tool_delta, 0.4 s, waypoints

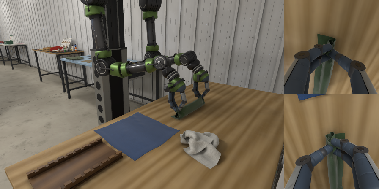R 174 365 809, 11 99 -10, -72 15 68, 0, tips 0 -5 145, 12 7 146, -12 8 146. L 344 365 977, 12 99 -10, 77 -15 -62, 0, tips 0 2 145, 12 -8 147, -12 -9 146. Base. Camera 1279, 0 34 94, 100 1 0

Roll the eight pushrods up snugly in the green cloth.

R500514502505500500500t500525485i500480490m500480491 L501486502495500500500t500475483i500521489m500520490 B500500500
